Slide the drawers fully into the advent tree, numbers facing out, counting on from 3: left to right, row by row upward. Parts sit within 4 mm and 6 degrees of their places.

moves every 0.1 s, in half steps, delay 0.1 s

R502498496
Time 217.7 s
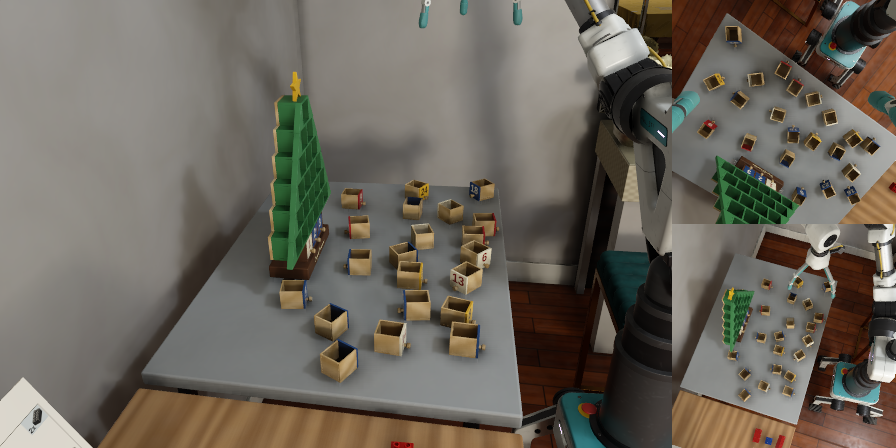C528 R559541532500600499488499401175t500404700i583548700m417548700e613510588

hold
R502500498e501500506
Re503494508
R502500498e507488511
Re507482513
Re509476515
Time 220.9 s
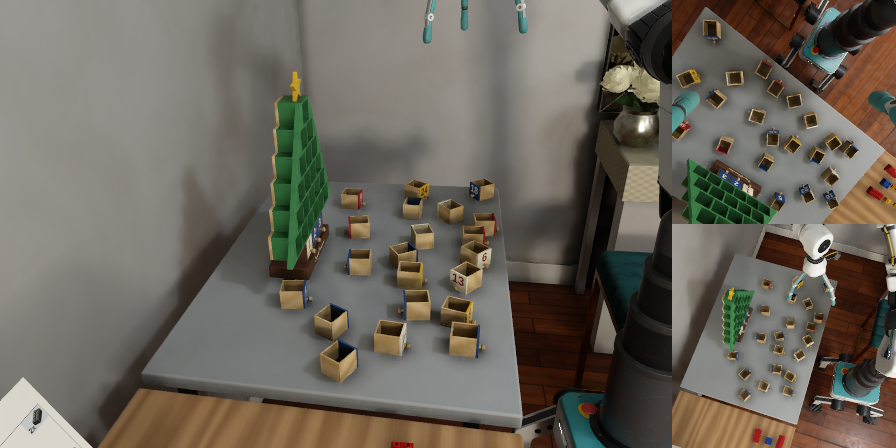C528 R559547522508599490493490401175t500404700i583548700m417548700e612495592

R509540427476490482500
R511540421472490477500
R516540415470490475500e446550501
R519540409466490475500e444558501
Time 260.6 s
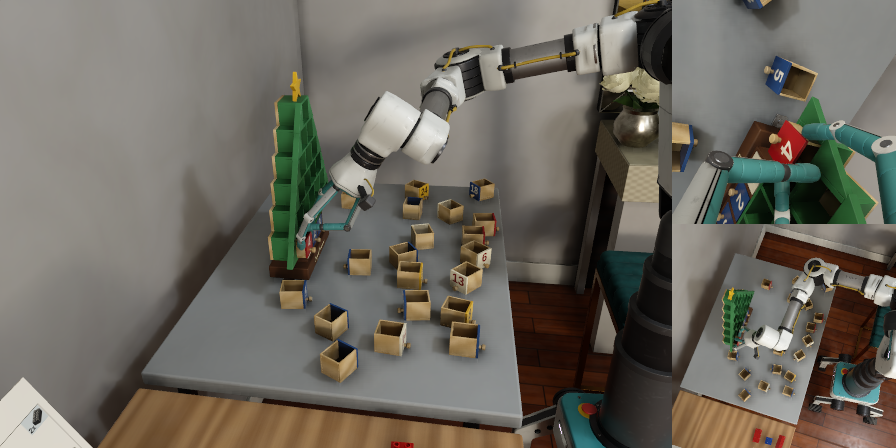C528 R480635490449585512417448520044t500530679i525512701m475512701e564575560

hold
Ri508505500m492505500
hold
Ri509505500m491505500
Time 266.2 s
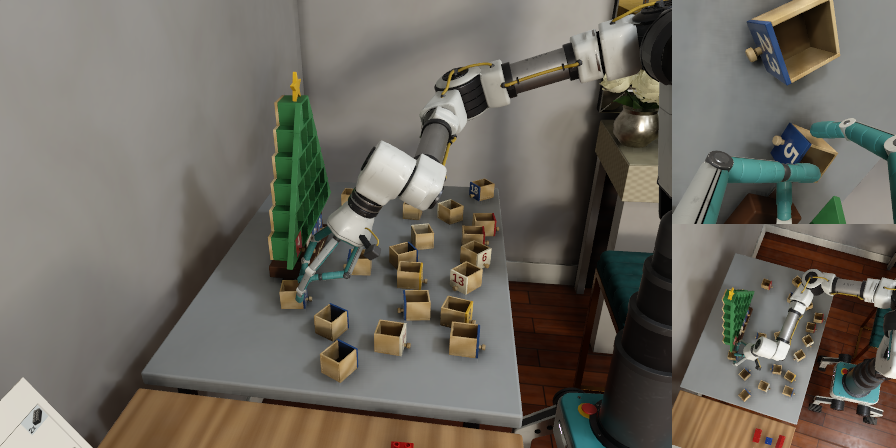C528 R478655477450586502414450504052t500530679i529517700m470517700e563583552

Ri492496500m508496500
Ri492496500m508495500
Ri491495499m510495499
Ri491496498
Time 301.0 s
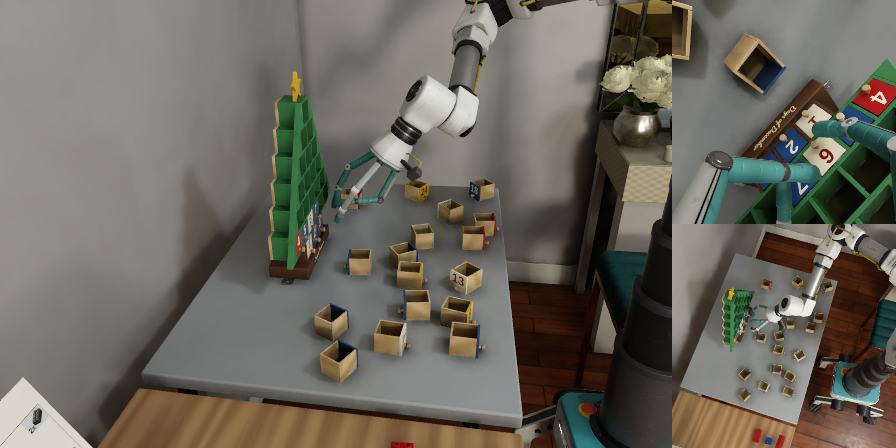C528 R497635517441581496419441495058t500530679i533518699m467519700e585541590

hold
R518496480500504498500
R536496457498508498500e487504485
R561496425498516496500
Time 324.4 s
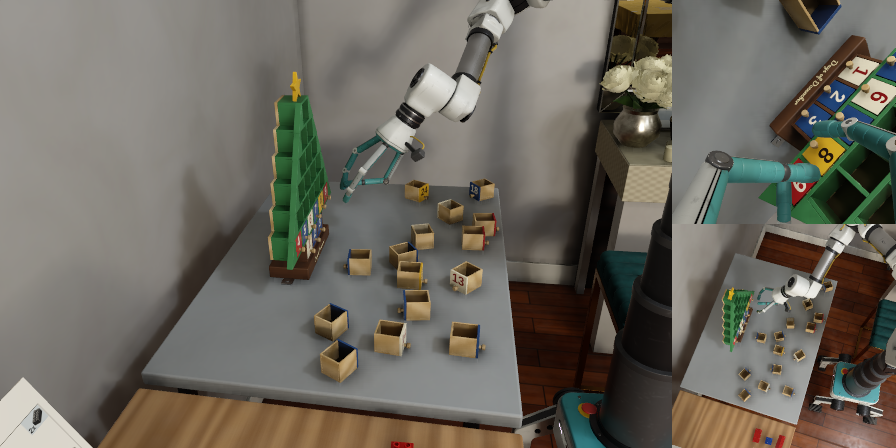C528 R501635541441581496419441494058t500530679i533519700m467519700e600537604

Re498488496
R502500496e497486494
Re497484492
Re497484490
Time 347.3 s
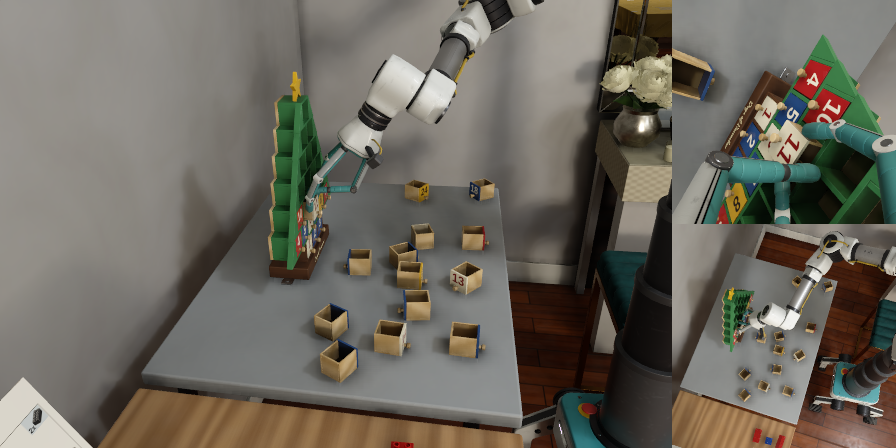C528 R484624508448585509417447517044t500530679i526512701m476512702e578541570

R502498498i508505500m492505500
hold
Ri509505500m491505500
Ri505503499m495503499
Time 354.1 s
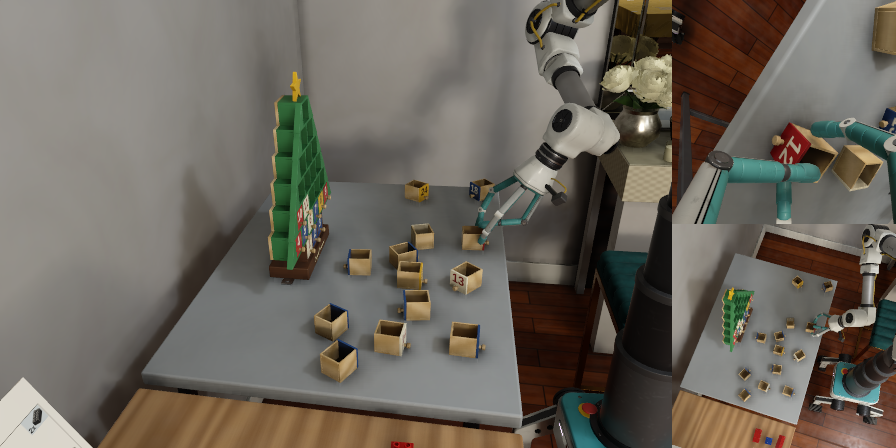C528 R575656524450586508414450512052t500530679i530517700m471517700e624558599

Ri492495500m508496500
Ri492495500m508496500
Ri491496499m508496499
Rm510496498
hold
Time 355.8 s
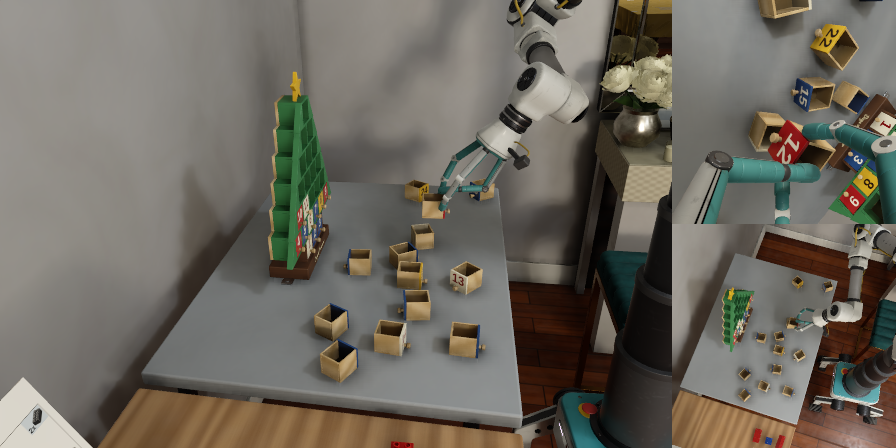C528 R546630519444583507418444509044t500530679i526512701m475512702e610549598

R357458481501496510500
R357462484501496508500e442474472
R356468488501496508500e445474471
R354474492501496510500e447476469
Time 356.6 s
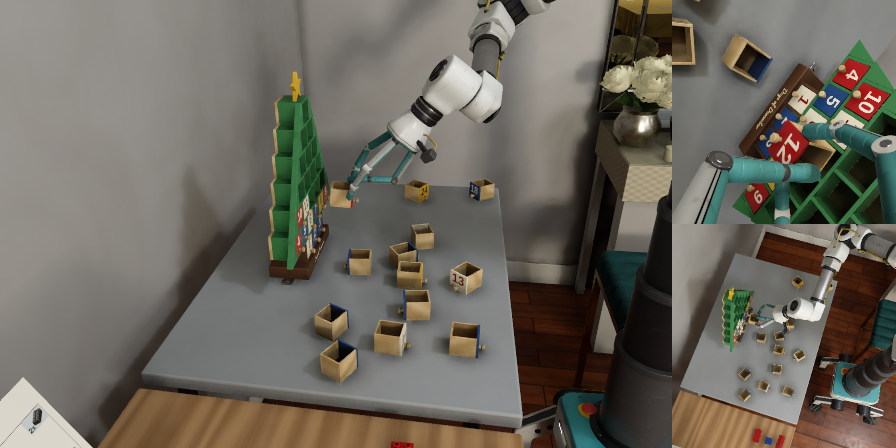C528 R501623517437577506423437505044t500530679i526512701m475512702e593543588

R474500504
hold
R500498498500498502500
hold
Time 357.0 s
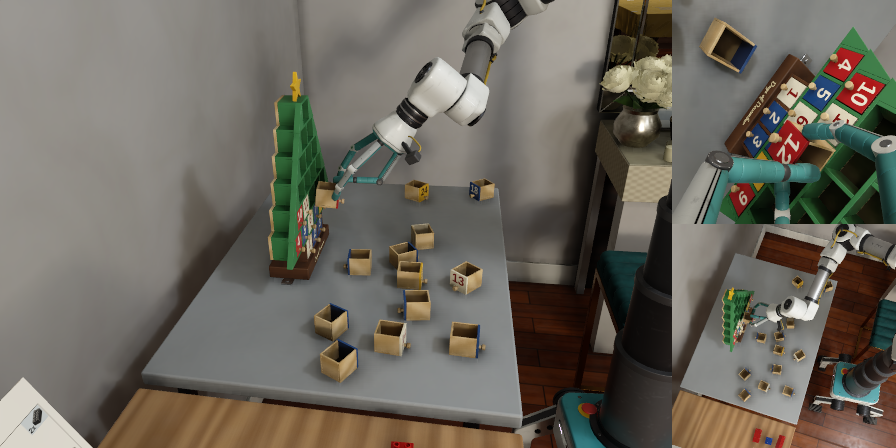C528 R496623518436577506424436505044t500530679i526512701m475512702e591543586

hold
hold
R495506506500500502500
R491514511500498504500
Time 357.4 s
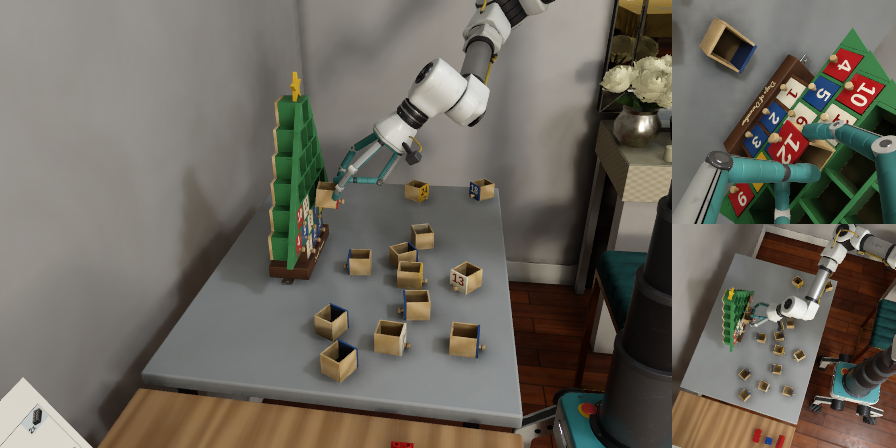C528 R496623518435576505424435504044t500530679i526512701m475512702e591543587

R491518515
R493514511
R495508508
R495504506
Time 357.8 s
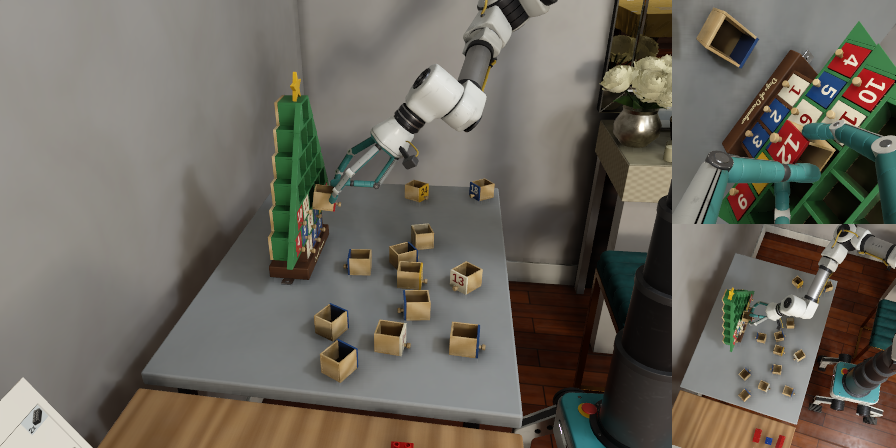C528 R494626521434575505425434504044t500530679i526512701m475512702e593544587

R492498501500504496500
R488492497499508492500
R477484492498516484500e464478475
R469482489496520478500e453472463
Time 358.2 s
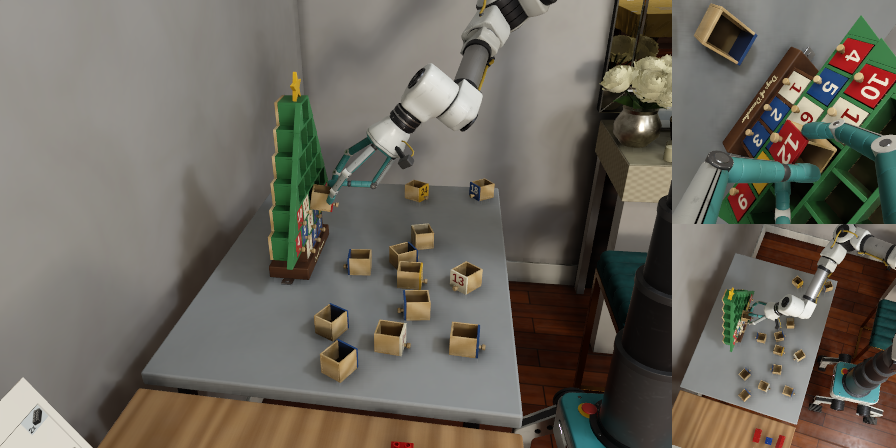C528 R492626521438578506422437507044t500530679i526511701m476512702e590543585

R463480490496520478500e452472459
R465486493498516482500e461478464
R476490496
hold
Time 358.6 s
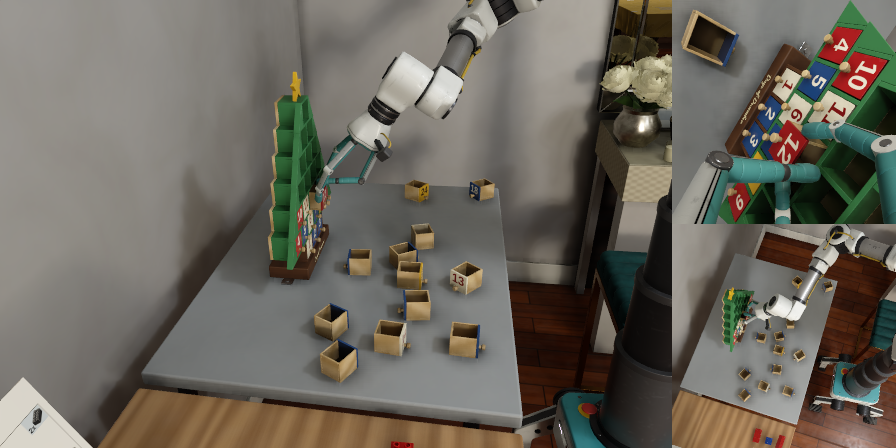C528 R487624520447584510417446515044t500530679i526511701m476512702e584540580

hold
R500496498
hold
hold
Ri508505500m492505500
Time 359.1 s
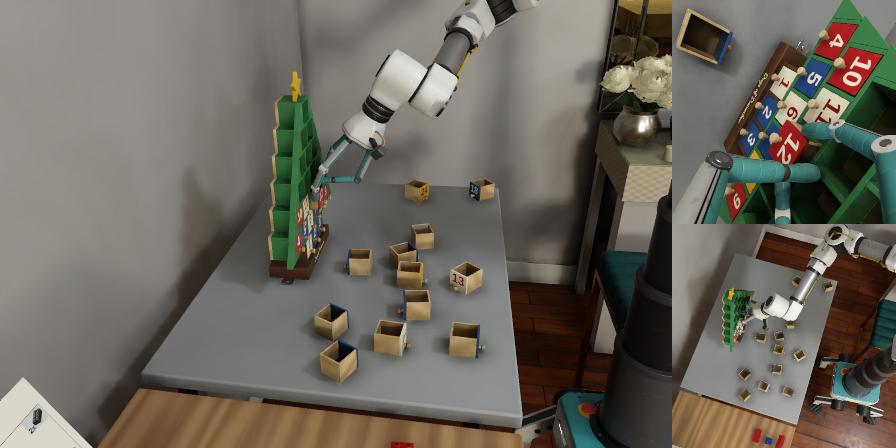C528 R486624520448584511417447516044t500530679i526511701m476512702e583539578

hold
Ri509505500m491505500
Ri505504499m495503499
Ri500502499m499502499
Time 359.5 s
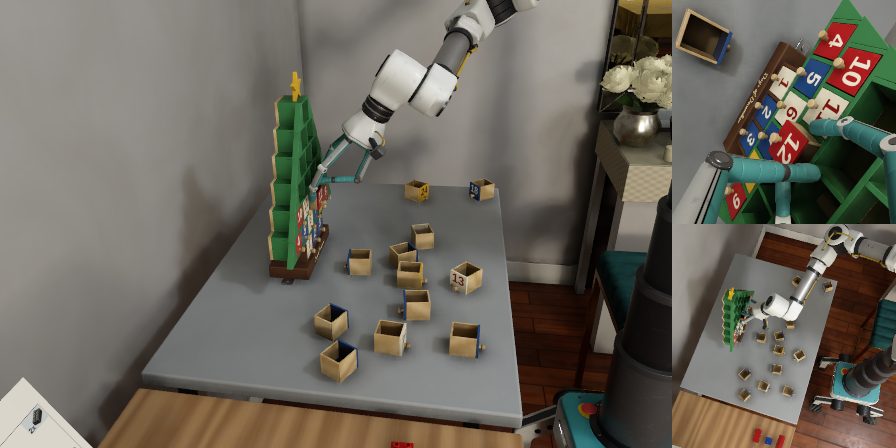C528 R486624520448584511417446516056t500530679i534516701m468517702e583539578

Ri498501499m501501499
Rm501500499
R502498498i499500499
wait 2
R527500494500490502500
R549502489499480506500
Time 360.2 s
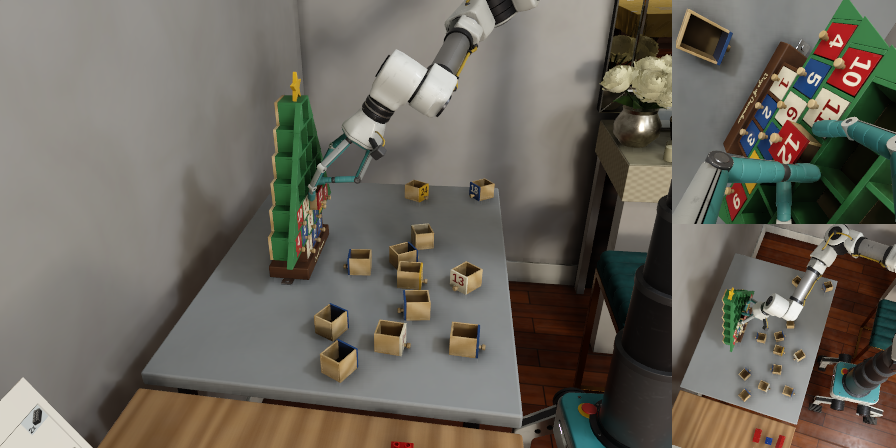C528 R486624520448584511417446516057t500530679i533518699m467519700e583539579

R556504479499470508500
R543502470499464508500
R518502463501466508500e512496517
R499504464501472506500
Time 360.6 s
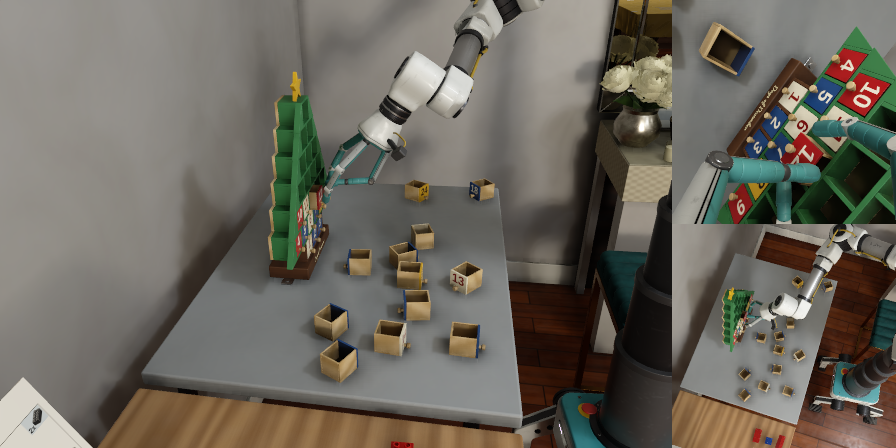C528 R493624517444583503418444505057t500530679i533518699m467519700e588540584

R482502474
R475500488500492502500
R468498497
R468498503
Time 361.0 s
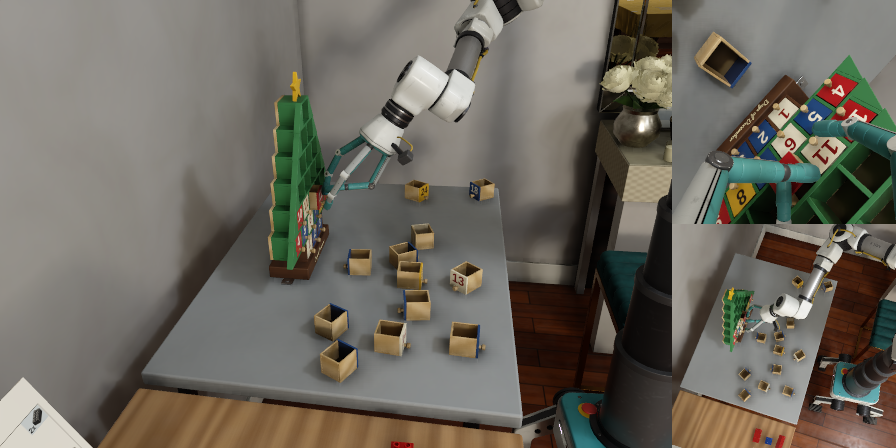C528 R491625513441581496419441494057t500530679i533518699m467519700e587540584

R474496504
R484496502
R492496501
hold
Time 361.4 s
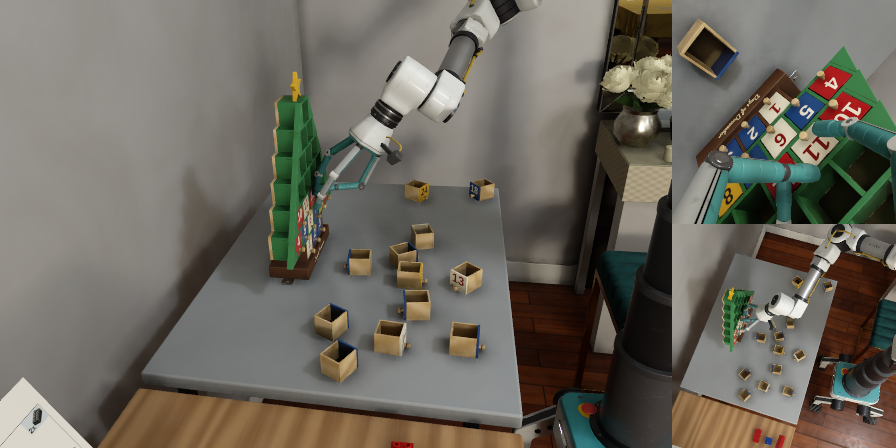C528 R486625513441581496419441494057t500530679i533518699m468518700e586539582

Rm499502500
Rm497504499
Rm496506500
Rm495508500
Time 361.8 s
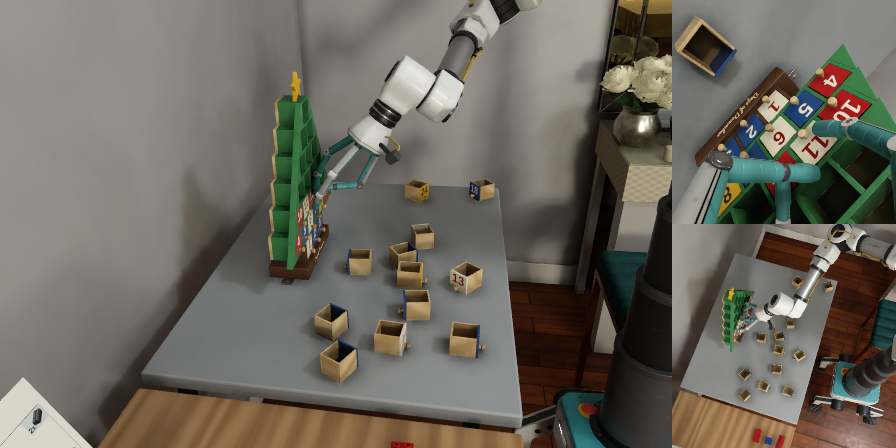C528 R486625514441581496419441494056t500530679i533518699m468517699e585540582

Rm494509501
R504498496506492499500
R513496493517480494500m496508502
R525494488529462489500m498506502
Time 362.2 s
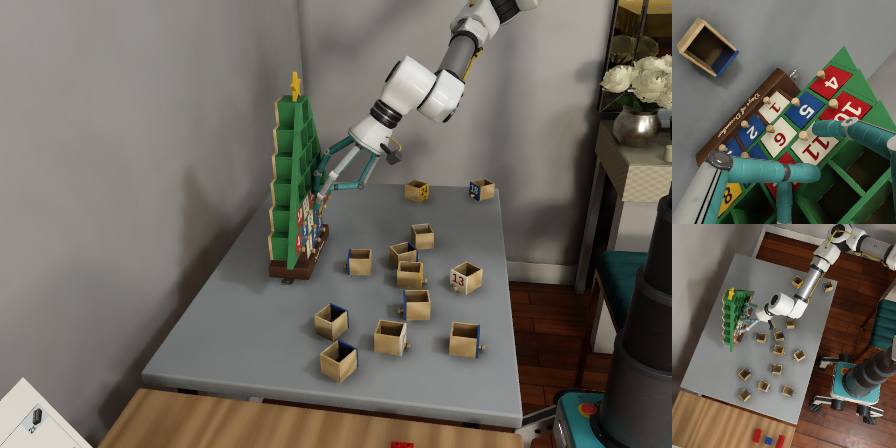C528 R487625513442581496419442492058t500530679i533518699m467520699e585539582

R540494482542446482500e467442489
R549496474550432479500m502499500e459428482
R555498471553424475500m502495499e456428474
R557500471553420473500m502495499e455428466
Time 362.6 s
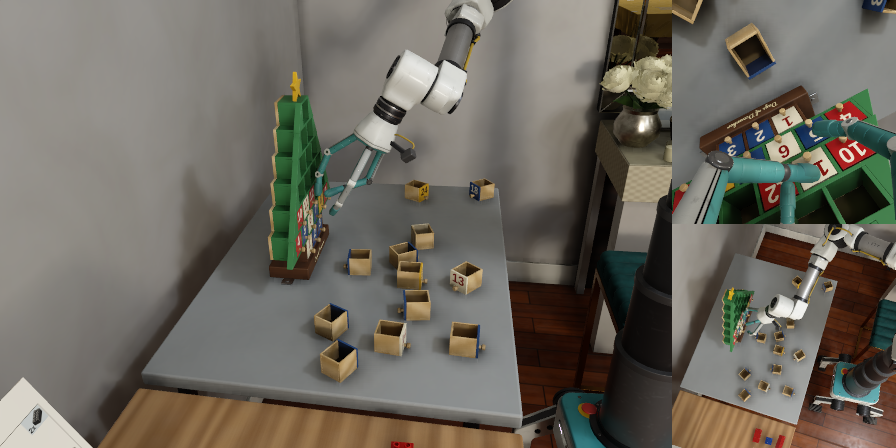C528 R493625511450587499423455455060t500530679i533518699m466523700e581532580

R557502469549420472500e457430462
R555504469547418472500
R555504467543418470500m500499500
R553506467539416468500
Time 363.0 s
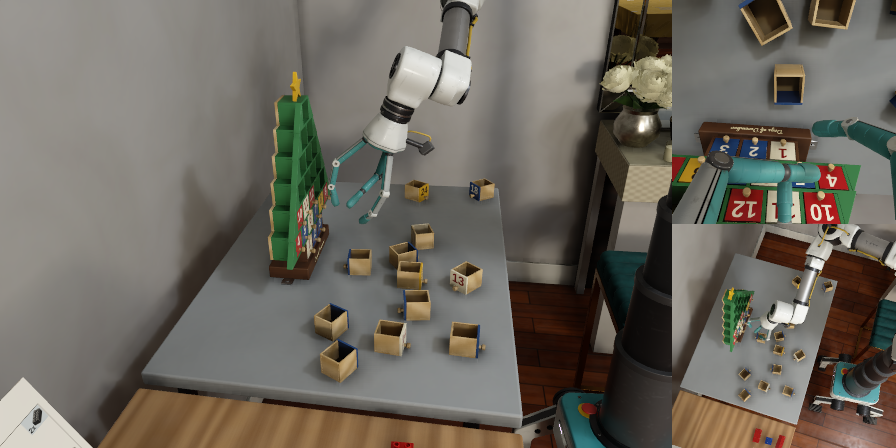C528 R504627505465594505454487412058t500530679i533518699m467519700e572518572

R553506467537414467500
R553508467533414465500
R554508465529414465500
R552510465527412464500e472472435
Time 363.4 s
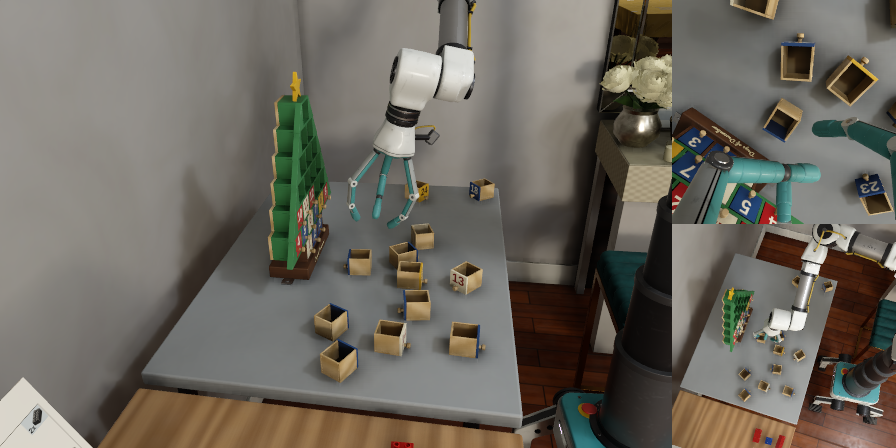C528 R513628501478597509494508401058t500530679i533518699m467519700e568513565

R552512465523412464500e474476433
R552512465520412462500e478484436
R552512465516412461500
R552514465514410459500
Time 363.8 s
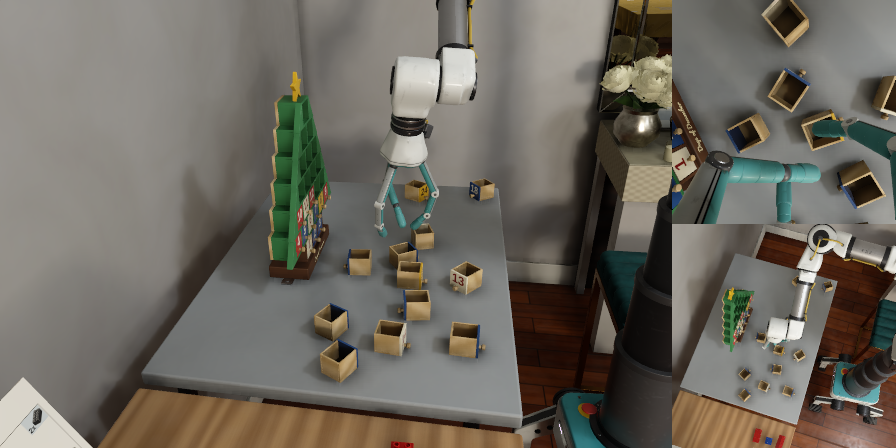C528 R523631495494599515551516416058t500530679i533518699m467519700e563508552

R550516464510410459500
R550518464506412456500
R550518463502412456500
R550520463500412456500e493532443
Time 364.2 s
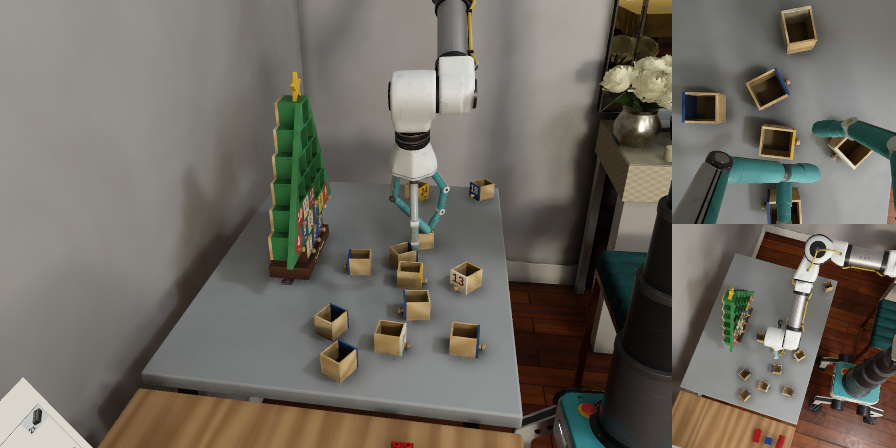C528 R531634491507598520585504447058t500530679i533518699m467519700e561510545

R550522464496412453500e495536441
R548524464492414453500
R548526464489416451500
R545532466487416451500
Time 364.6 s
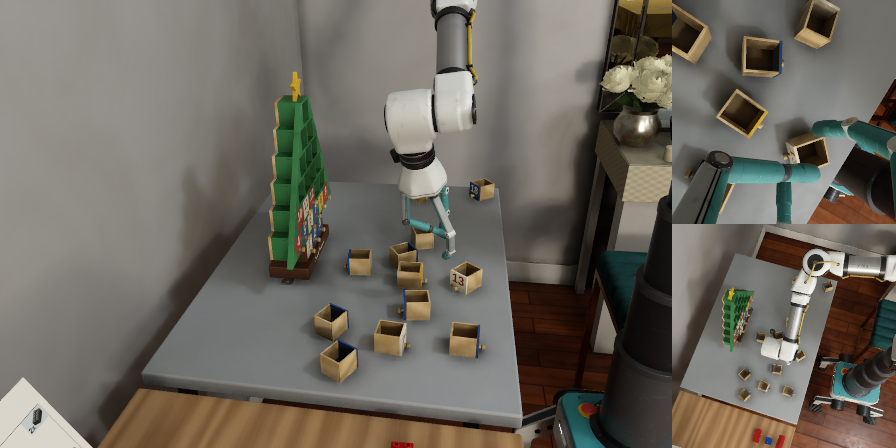C528 R540637485522594525598479494058t500530679i533518699m467519700e560516536

R543536470483418450500
R535538473482424454500e512562441
R526536480484436460500e513554445
R515526487487454471500
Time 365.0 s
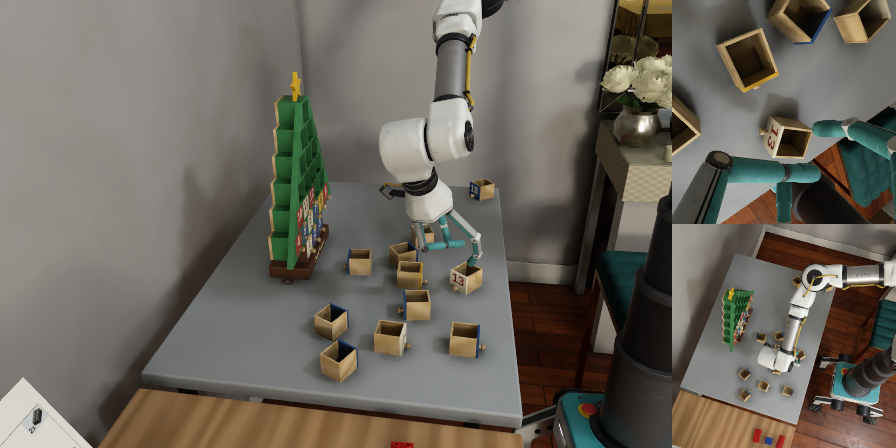C528 R547643481535589529581455539058t500530679i533518699m467519700e561526526

R509514495492474483500
hold
R502500498
hold
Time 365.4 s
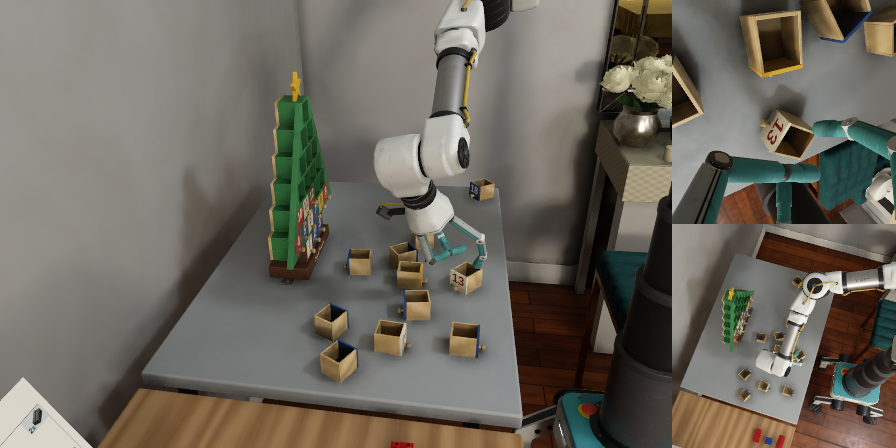C528 R549646480540587531569450553058t500530679i533518699m467519700e563531521

hold
R500522498
R500544498
R502554498
R500546498
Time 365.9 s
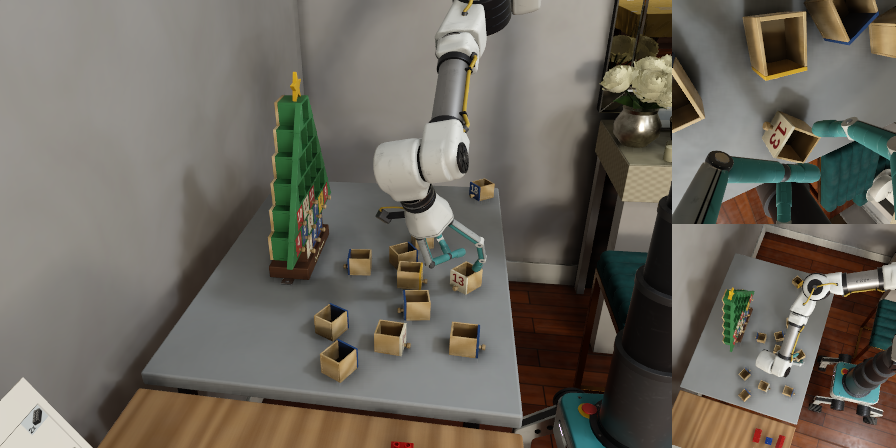C528 R548650480540587531568450553058t500530679i533518699m467519700e564536519

R502528498
hold
R502504498
hold
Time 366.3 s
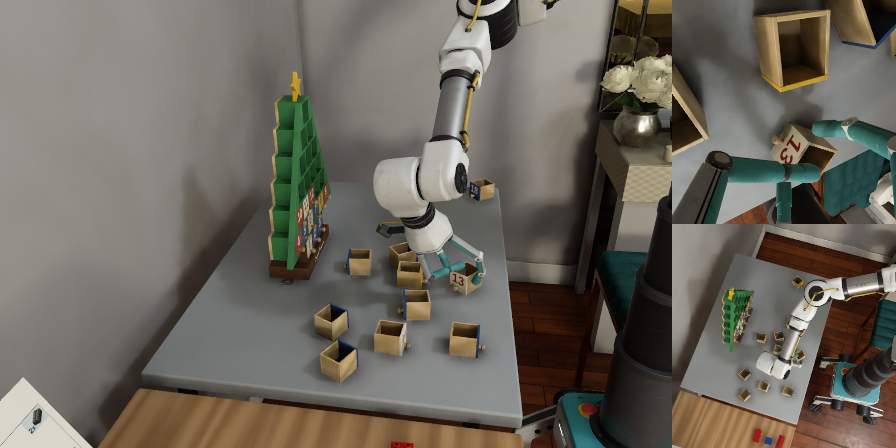C528 R549655480540586531568450553058t500530679i533518699m467519700e566539518

hold
hold
Ri493497501m507496501
hold
Ri493496501m507496501
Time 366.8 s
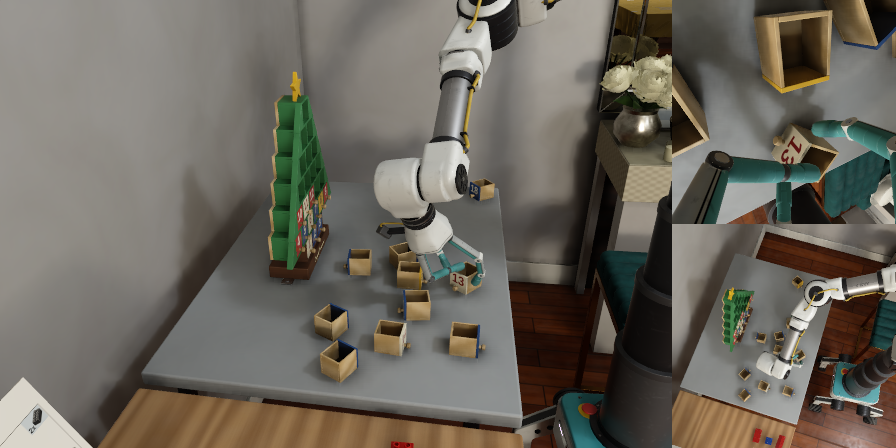C528 R549655480540587531569450553055t500530679i531518700m469518700e566539518

Ri492496500m508496500
Ri492495499m508495499
Ri491495499m510495499
Ri491497499
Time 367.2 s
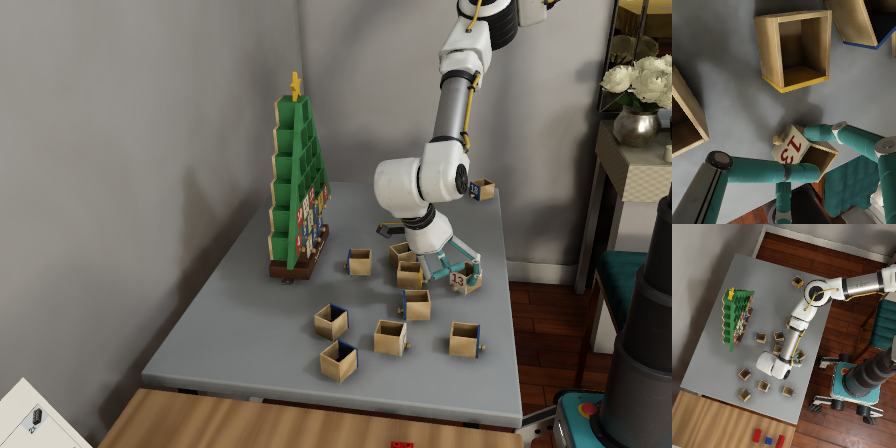C528 R549655480540587531569450553045t500530679i525514701m475513701e566539518

Rm509498499
hold
Rm509498498
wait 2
R500478498
R500458498500504502500e487466515
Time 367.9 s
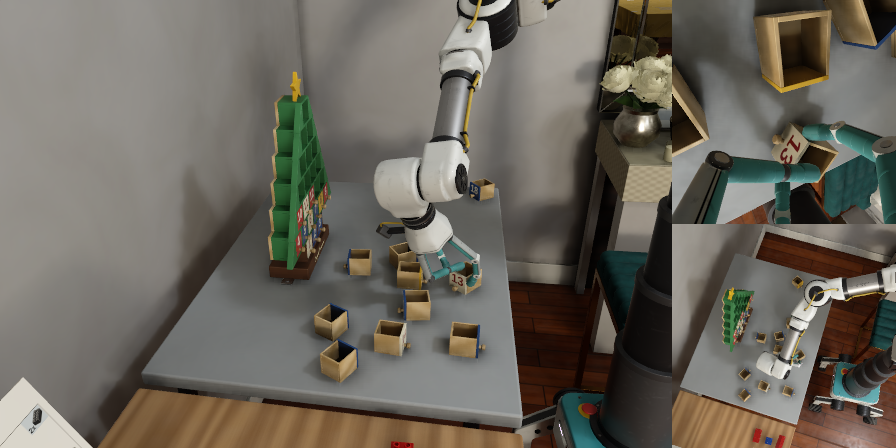C528 R549655480540587531569450553044t500530679i525513701m475512702e565538518

R500446500505514511500
R502448504510530521500
R497448514517550534500
R488446521520568542500e484428563
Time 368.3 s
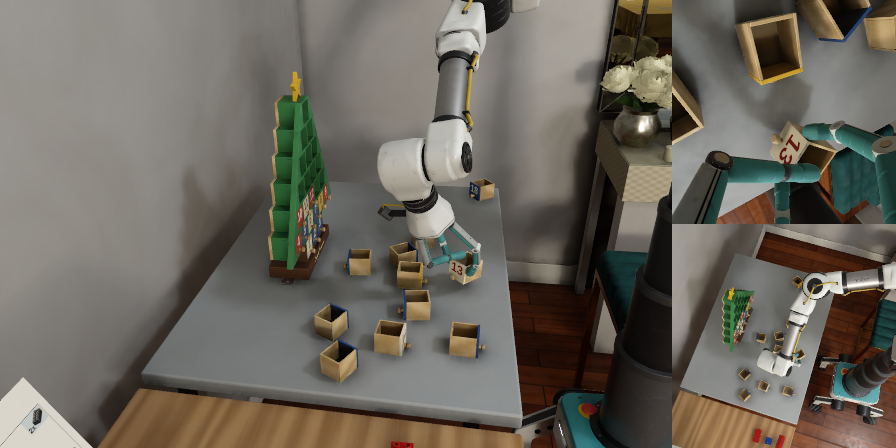C528 R548648480536588530577454544044t500530679i525512701m475512702e563532522

R481446530520578548500e486424565
R477448536517584550500e490426565
R474454540515586552500e496432568
R472458542513588551500e500440564
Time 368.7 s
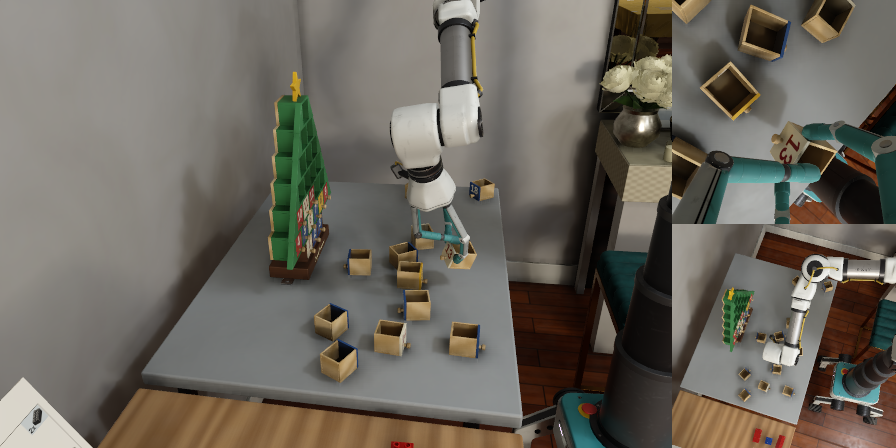C528 R544640485523594527597476501044t500530679i525512701m475512702e560520532

R472462544509590551500e504446565
R470464545505590549500
R468466545501590548500
R468470545497590548500
